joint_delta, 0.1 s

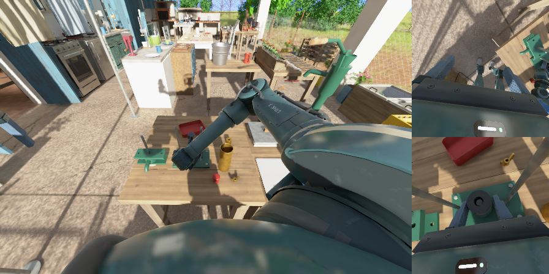R joints 85 33 -126 107 -148 82 133, 492 -234 50, 58 -41 -71, -58 -81 0, 55. L joints 109 37 -98 75 104 -98 38, 541 232 329, 0 0 -100, 0 -100 0, 110. Torso joints 415. Base. Head -35 43. Camera 97 -48 568, 59 -42 -69, -58 -82 0

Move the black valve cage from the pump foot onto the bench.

R500500500501500501501460 B500500500
